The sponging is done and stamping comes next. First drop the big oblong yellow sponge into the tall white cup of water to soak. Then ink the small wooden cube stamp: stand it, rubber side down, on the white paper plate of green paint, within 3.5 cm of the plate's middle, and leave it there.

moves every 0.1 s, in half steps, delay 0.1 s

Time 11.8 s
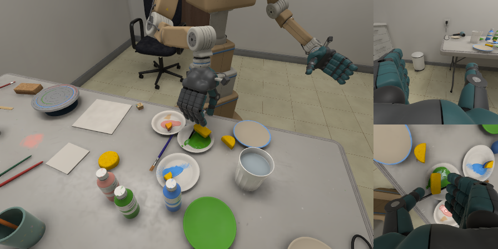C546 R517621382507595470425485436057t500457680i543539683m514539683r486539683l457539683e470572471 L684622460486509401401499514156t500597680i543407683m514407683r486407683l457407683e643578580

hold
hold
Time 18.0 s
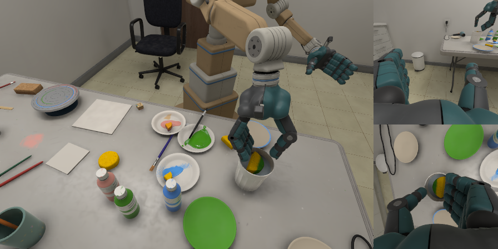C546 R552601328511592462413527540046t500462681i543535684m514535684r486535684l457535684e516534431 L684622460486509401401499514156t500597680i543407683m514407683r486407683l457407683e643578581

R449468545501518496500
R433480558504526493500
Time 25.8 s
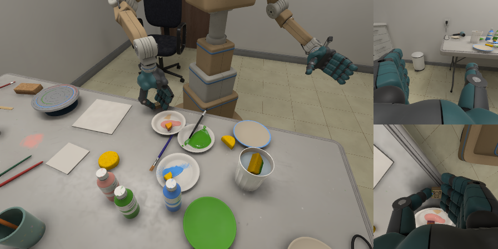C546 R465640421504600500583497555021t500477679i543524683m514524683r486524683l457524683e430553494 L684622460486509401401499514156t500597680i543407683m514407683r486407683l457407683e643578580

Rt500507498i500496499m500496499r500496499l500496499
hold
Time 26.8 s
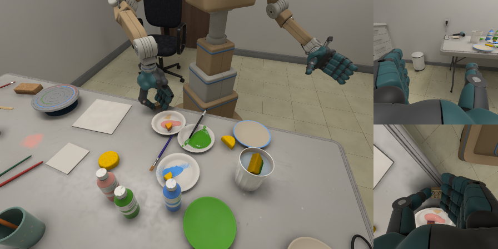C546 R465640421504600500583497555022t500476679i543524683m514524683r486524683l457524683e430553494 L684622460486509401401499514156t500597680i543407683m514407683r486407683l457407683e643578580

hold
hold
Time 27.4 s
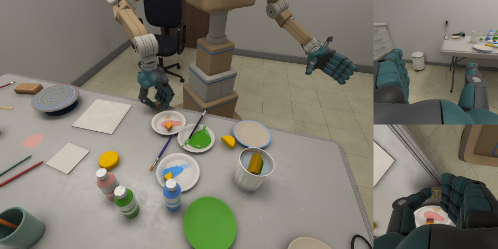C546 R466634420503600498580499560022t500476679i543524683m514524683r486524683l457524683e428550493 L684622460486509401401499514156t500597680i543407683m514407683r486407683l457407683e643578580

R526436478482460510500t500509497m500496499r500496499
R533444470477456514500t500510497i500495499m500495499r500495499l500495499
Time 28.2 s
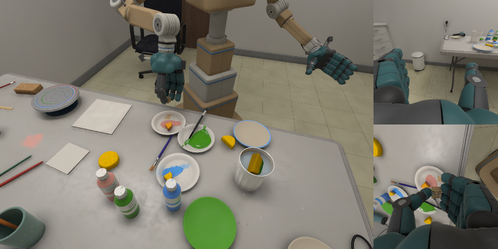C546 R483618403496596472520529594021t500477679i543524684m514524684r486524684l457524684e435557487 L684622460486509401401499514156t500597680i543407683m514407683r486407683l457407683e643578580

R547490454499448513500i500496499l500496499
R547494454500448511500
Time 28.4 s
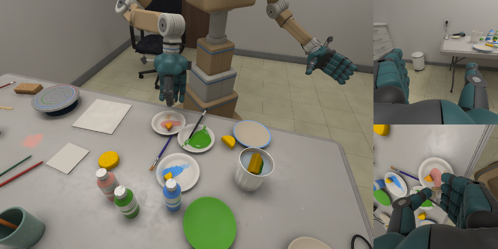C546 R488617398497596471499529596022t500476680i543524684m514524684r486524684l457524684e441560483 L684622460486509401401499514156t500597680i543407683m514407683r486407683l457407683e643578580

R547498454499446513500
R547502454500448514500
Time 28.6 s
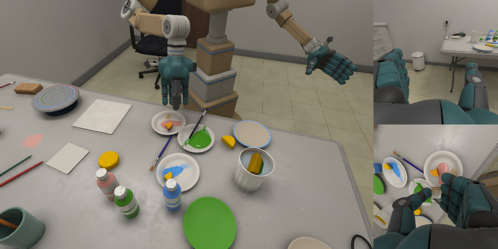C546 R493617392498595470479529593022t500476680i543524684m514524684r486524684l457524684e447564480 L684622460486509401401499513156t500597680i543407683m514407683r486407683l457407683e643578580

R547506454503448514500
R547510454508448514500t500507498m500497499r500497499
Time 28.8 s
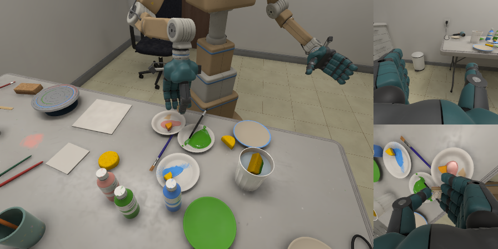C546 R498618387499596471459526587022t500476680i543524684m514524684r486524684l457524684e455566475 L684622460486509401401499513156t500597680i543407683m514407683r486407683l457407683e643578580

R544516454514452514500
R544520454521452513500
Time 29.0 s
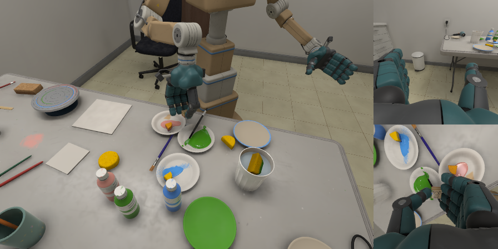C546 R503621382499597476442519579022t500476680i543524684m514524684r486524684l457524684e463567469 L684622460486509401401499513156t500597680i543407683m514407683r486407683l457407683e643578580

R544524456524454513500
R543530458524454510500
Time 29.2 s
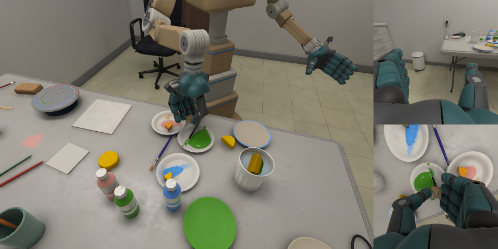C546 R506623378498599483431511572022t500476680i543524684m514524684r486524684l457524684e468567464 L684622460487509401401499513156t500597680i543407683m514407683r486407683l457407683e643578580

R538536462521456507500
R531538469514462506500
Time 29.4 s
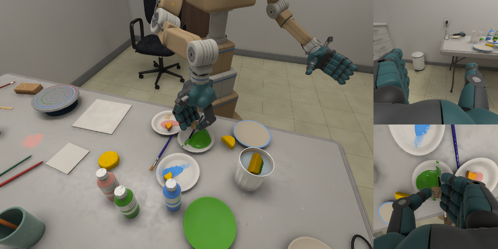C546 R512628372497600494417501556022t500476680i543524684m514524684r486524684l457524684e483563453 L684622460486509401401499513156t500597680i543407683m514407683r486407683l457407683e643578580

R524536479508470503500
R510520490501484501500
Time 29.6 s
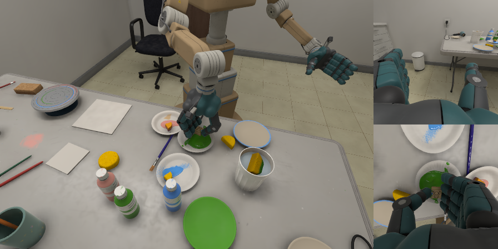C546 R514632370496600497412498548022t500476680i543524684m514524684r486524684l457524684e487561450 L684622460486509401401499513156t500597680i543407683m514407683r486407683l457407683e643578581

hold
Rt500506498i500497499l500497499
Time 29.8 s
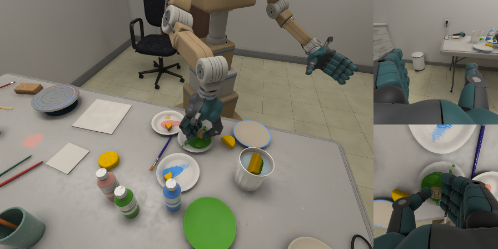C546 R515634369496600498410497544022t500476680i543524684m514524684r486524684l457524684e491560449 L684622460486509401401499514156t500597680i543407683m514407683r486407683l457407683e643578581

Rt500504498i500498499m500498499r500498499l500498499
R499498501
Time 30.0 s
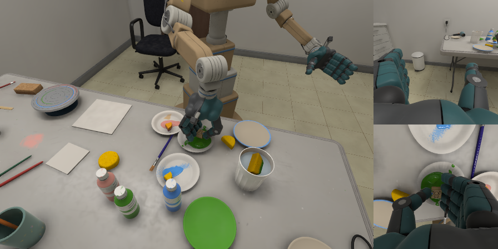C546 R515634369496600497410497544022t500476680i543524684m514524684r486524684l457524684e491560449 L684622460486509401401499514156t500597680i543407683m514407683r486407683l457407683e643578581

hold
Rt500506498i500497499m500497499r500497499l500497499
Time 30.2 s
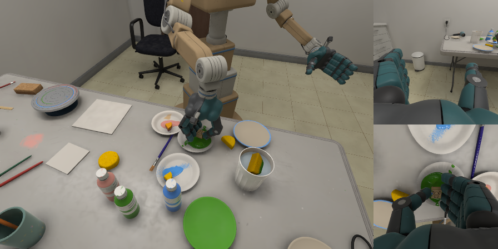C546 R515634369496600497410497544022t500476679i543524683m514524683r486524683l457524683e491560449 L684622460486509401401499514156t500597680i543407683m514407683r486407683l457407683e643578581

Rt500508498i500496499l500496499
R497498503
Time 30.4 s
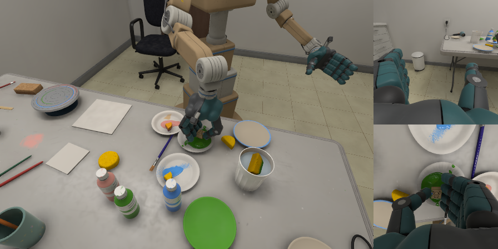C546 R515634369496600497410497544022t500476679i543524683m514524683r486524683l457524683e491560449 L684622460486509401401499514156t500597680i543407683m514407683r486407683l457407683e643578581

Rm500496499r500496499
hold
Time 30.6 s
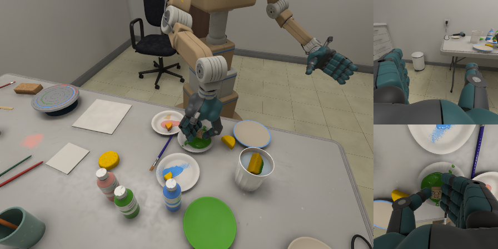C546 R515634369496600497410498544022t500476679i543524683m514524683r486524683l457524683e491561449 L684622460486509401401499514156t500597680i543407683m514407683r486407683l457407683e643578581

hold
hold
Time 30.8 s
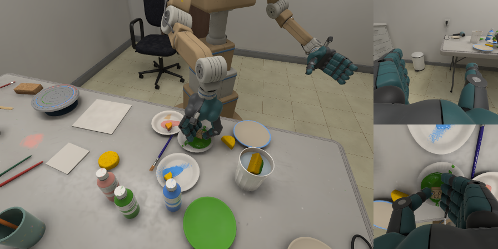C546 R515634369496600497410498544022t500476679i543524683m514524683r486524683l457524683e491561449 L684622460486509401401499514156t500597680i543407683m514407683r486407683l457407683e643578581

hold
R499502501503500500500
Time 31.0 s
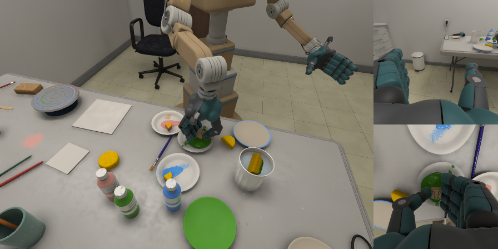C546 R515634369496600497410498544022t500476679i543524683m514524683r486524683l457524683e491561449 L684622460486509401401499514156t500597680i543407683m514407683r486407683l457407683e643578581

R499506499504500499500
R500506497504500499500
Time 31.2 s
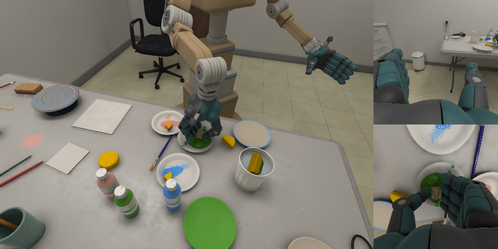C546 R515635368496600499410497544022t500476679i543524683m514524683r486524683l457524683e492559448 L684622460486509401401499514156t500597680i543407683m514407683r486407683l457407683e643578581

R499506499503500500500
R500506500504500501500
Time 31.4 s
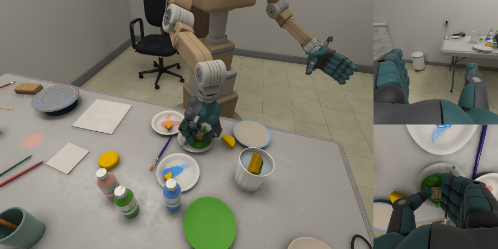C546 R515636368496600500410496544022t500476679i543524683m514524683r486524683l457524683e493558446 L684622460486509401401499514156t500597680i543407683m514407683r486407683l457407683e643578581

R499506501504500501500
R499508501
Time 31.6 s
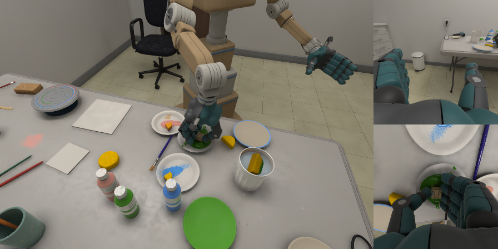C546 R515638368496600502410495544022t500476679i543524683m514524683r486524683l457524683e495557445 L684622460486509401401499514156t500597680i543407683m514407683r486407683l457407683e643578581

R500508503
R500508503
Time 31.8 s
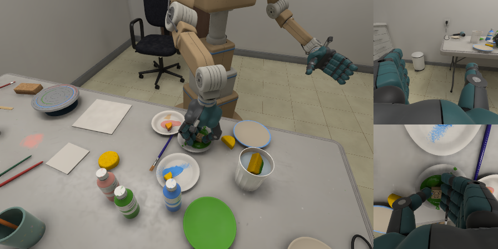C546 R515639367496600503410495544022t500476679i543524683m514524683r486524683l457524683e495556444 L684622460486509401401499514156t500597680i543407683m514407683r486407683l457407683e643578581

R500506503
R499506504
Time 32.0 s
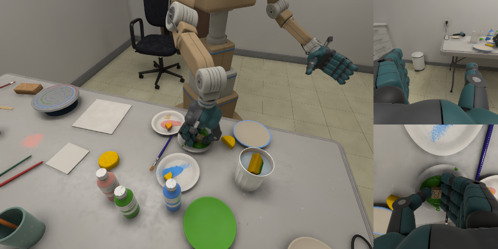C546 R515640367496600502410495544022t500476679i543524683m514524683r486524683l457524683e496556444 L684622460486509401401499514156t500597680i543407683m514407683r486407683l457407683e643578581

R499496504
hold
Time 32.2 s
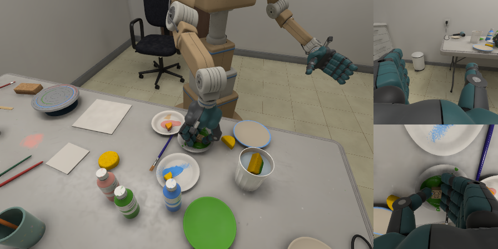C546 R515640368496600502410495544022t500477679i543524683m514524683r486524683l457524683e496556444 L684622460486509401401499514156t500597680i543407683m514407683r486407683l457407683e643578581

hold
hold
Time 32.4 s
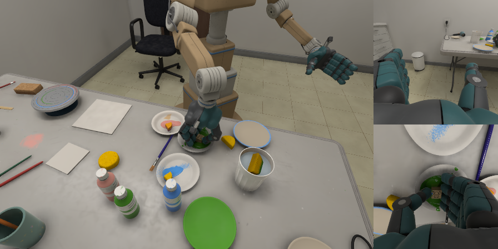C546 R515640367496600502410495544022t500476679i543524683m514524683r486524683l457524683e496556444 L684622460486509401401499514156t500597680i543407683m514407683r486407683l457407683e643578581

hold
hold
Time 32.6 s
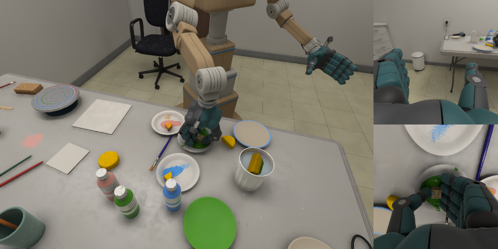C546 R515640367496600502410495544022t500476679i543524683m514524683r486524683l457524683e496556444 L684622460486509401401499514156t500597680i543407683m514407683r486407683l457407683e643578581

hold
Rt500506498i500497499m500497499r500497499l500497499
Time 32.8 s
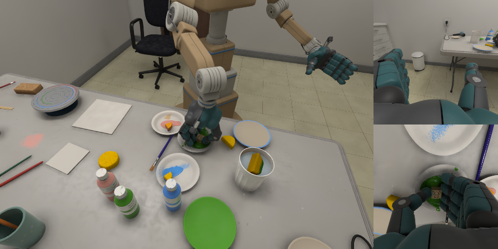C546 R515640367496600502410495544022t500476679i543524683m514524683r486524683l457524683e496556444 L684622460486509401401499514156t500597680i543407683m514407683r486407683l457407683e643578581

Rt500502500i500499500m500499500r500499500l500499500
Rt500499500i500501500m500501500r500501500l500501500
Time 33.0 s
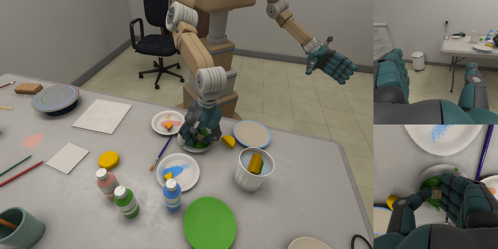C546 R515640367496600502410495544022t500476679i543524683m514524683r486524683l457524683e496556444 L684622460486509401401499514156t500597680i543407683m514407683r486407683l457407683e643578581

hold
Rt500498500i500502500m500502500r500502500l500502500
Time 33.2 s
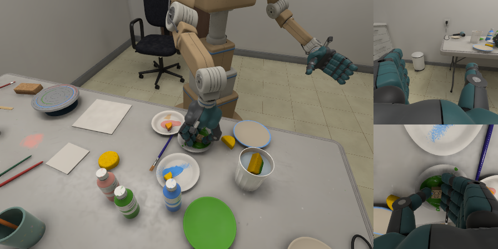C546 R515640367496600502410495544024t500475680i543525684m514525684r486525684l457525684e496556444 L684622460486509401401499514156t500597680i543407683m514407683r486407683l457407683e643578581

R500496503t500497500i500502500m500502500r500502500l500502500
Rt500496500i500502500m500503500r500503500l500503500
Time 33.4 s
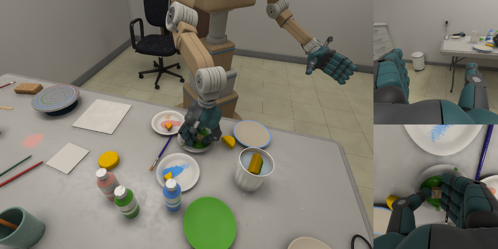C546 R515640367496600502410495544025t500475680i543526684m514526684r486526684l457526684e496556444 L684622460486509401401499514156t500597680i543407683m514407683r486407683l457407683e643578581

Rl500501500
Rt500497500m500501500r500501500
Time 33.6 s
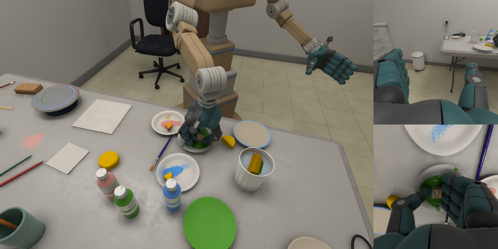C546 R515640367496600502410495544029t500473679i543528684m514528684r486528684l457528684e496556444 L684622460486509401401499514156t500597680i543407683m514407683r486407683l457407683e643578581

hold
Rt500498500
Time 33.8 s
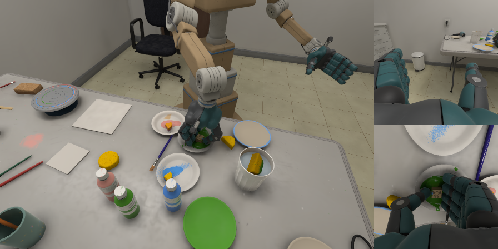C546 R515640367496600502410495544030t500472679i543528684m514528684r486528684l457528684e496556444 L684622460486509401401499514156t500597680i543407683m514407683r486407683l457407683e643578581

hold
hold
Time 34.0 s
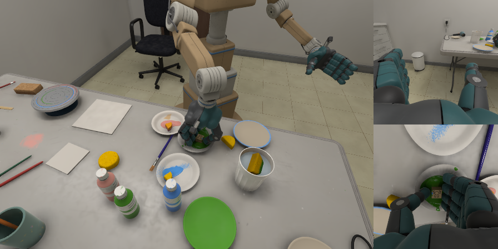C546 R515640367496600502410495544031t500471679i543528684m514528684r486528684l457528684e496556444 L684622460486509401401499514156t500597680i543407683m514407683r486407683l457407683e643578581

R499490504
R499482504
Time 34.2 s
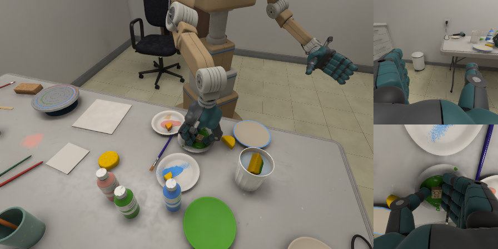C546 R515639368496600502410495544031t500471679i543528684m514528684r486528684l457528684e496556445 L684622460486509401401499514156t500597680i543407683m514407683r486407683l457407683e643578581

R497472506499500499500
R497464508494500497500t500497501i500501500m500501500r500501500l500501500
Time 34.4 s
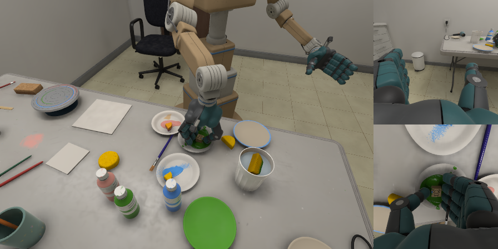C546 R515638368496600502410495544031t500471679i543528684m514528684r486528684l457528684e495557445 L684622460486509401401499514156t500597680i543407683m514407683r486407683l457407683e643578581

R496452513487500496500t500492501i500507500m500507500r500507500l500507500
R494444520482500496500t500491501i500508500m500508500r500508500l500508500
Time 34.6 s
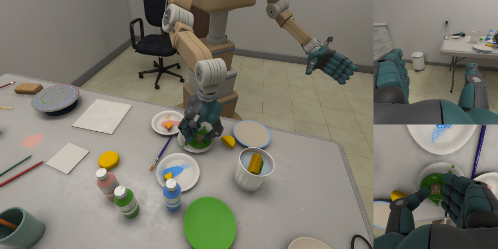C546 R515632369497600497410499544035t500469680i543529684m514529684r486529684l457529684e489560449 L684622460486509401401499514156t500597680i543407683m514407683r486407683l457407683e643578581

R494434525477500494500
R494430528476500493500t500495500
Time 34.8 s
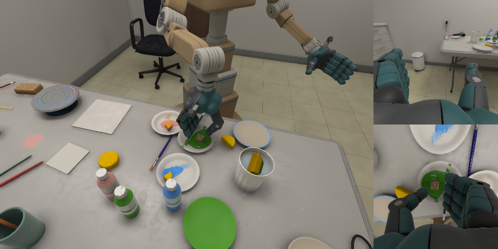C546 R514627371498600491410502544043t500465680i543534684m514534684r486534684l457534684e485562452 L684622460486509401401499514156t500597680i543407683m514407683r486407683l457407683e643578581

R494430528475500494500
R494436528475500494500
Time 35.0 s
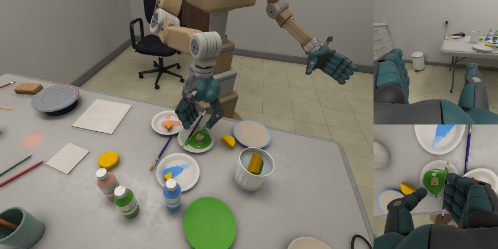C546 R514620374501598481410509543047t500462680i543536684m514536684r486536684l457536684e478566458 L684622460486509401401499514156t500597680i543407683m514407683r486407683l457407683e643578581

R497450525480500494500
R497464520484500496500
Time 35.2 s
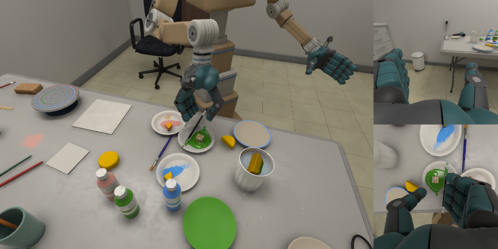C546 R514612377503596471411516542049t500461680i543536684m514536684r486536684l457536684e469568465 L684622460486509401401499514156t500597680i543407683m514407683r486407683l457407683e643578580

R497478511492500497500
hold
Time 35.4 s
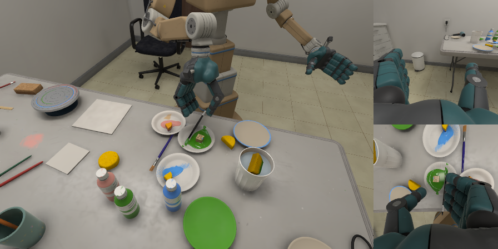C546 R513610378504594467411518541049t500461680i543536684m514536684r486536684l457536684e467568467 L684622460486509401401499514156t500597680i543407683m514407683r486407683l457407683e643578580

hold
hold
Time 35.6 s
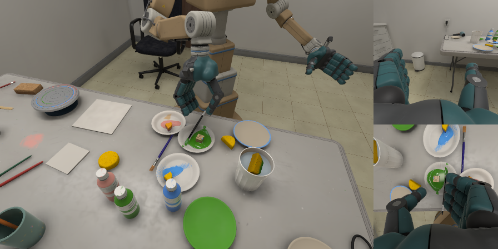C546 R513610378504594467411518541049t500461680i543536684m514536684r486536684l457536684e467568467 L684622460486509401401499514156t500597680i543407683m514407683r486407683l457407683e643578580

hold
hold
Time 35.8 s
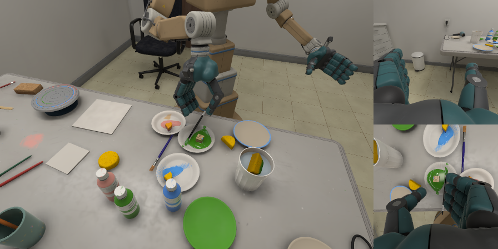C546 R513610378504594467411518541049t500461680i543536684m514536684r486536684l457536684e466568467 L684622460486509401401499514156t500597680i543407683m514407683r486407683l457407683e643578580

hold
hold
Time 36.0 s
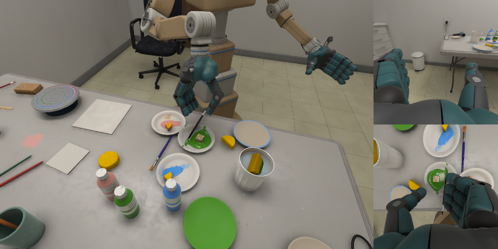C546 R513610378504594467411518541049t500461680i543536684m514536684r486536684l457536684e466568467 L684622460486509401401499514156t500597680i543407683m514407683r486407683l457407683e643578580

hold
hold
